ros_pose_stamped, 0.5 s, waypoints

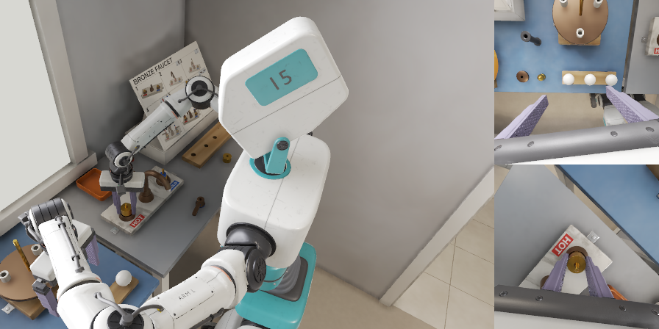R 508 -16 53, 0 0 -100, 92 40 0, 37. L 404 339 231, 0 0 -100, 0 -100 0, 128. Base. Camera -2 649 1087, 14 -71 -69, -94 -32 14
right_pose: {position: {x: 0.5076, y: -0.0156, z: 0.0530}, orientation: {x: -0.548, y: -0.837, z: 0.000, w: 0.000}}
right_gripper: {position: 0.0368}
left_pose: {position: {x: 0.4044, y: 0.3385, z: 0.2309}, orientation: {x: 1.000, y: 0.000, z: 0.000, w: 0.000}}
left_gripper: {position: 0.1280}
base: {forward: 0.0000, left: 0.0000, turn_left: 0.000}

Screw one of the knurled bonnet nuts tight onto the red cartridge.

right_pose: {position: {x: 0.5072, y: -0.0165, z: 0.0530}, orientation: {x: -0.663, y: -0.749, z: 0.000, w: -0.002}}
right_gripper: {position: 0.0579}
left_pose: {position: {x: 0.4044, y: 0.3384, z: 0.2309}, orientation: {x: 1.000, y: 0.000, z: 0.000, w: 0.000}}
base: {forward: -0.0001, left: -0.0001, turn_left: 0.000}
